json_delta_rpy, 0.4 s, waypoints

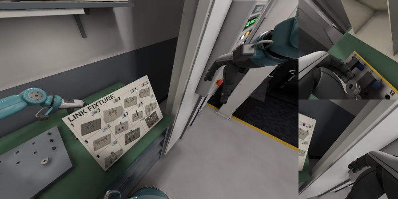R 405 -208 357, 0 0 -100, 100 0 0, 96, tips 15 -12 123, 21 106 124, 4 106 125. L 477 397 89, 0 0 -100, -68 73 0, 36, tips 15 -21 125, 24 -72 125, 6 -72 125. Base. Camera 134 2 557, 72 2 -69, 3 -100 0

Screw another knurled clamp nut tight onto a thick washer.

{"right": {"position": {"x": -0.1, "y": -0.1, "z": 0.1}, "thumb": {"thumb_x": -0.1, "thumb_y": 0.0, "thumb_z": 0.0}}, "left": {"position": {"x": -0.1, "y": 0.9, "z": 0.2}, "rotation": {"roll": 0.0, "pitch": 0.0, "yaw": -8.6}, "grip": 0.07, "thumb": {"thumb_x": 1.1, "thumb_y": -10.8, "thumb_z": -2.0}, "index": {"index_x": 0.0, "index_y": 5.8, "index_z": -0.9}, "middle": {"middle_x": 0.0, "middle_y": 6.5, "middle_z": -1.9}}}
